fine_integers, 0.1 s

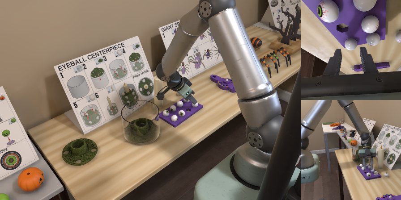R 454 -142 60, -12 -57 -81, 98 -20 -1, 35. Base. Camera -196 608 788, 63 -50 -60, -64 -76 -4
45410,-14242,5952,20695,16894,-6748,3540,0,0,0

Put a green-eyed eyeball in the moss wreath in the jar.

45382,-14302,5786,20693,16891,-6731,3540,-3,-25,0
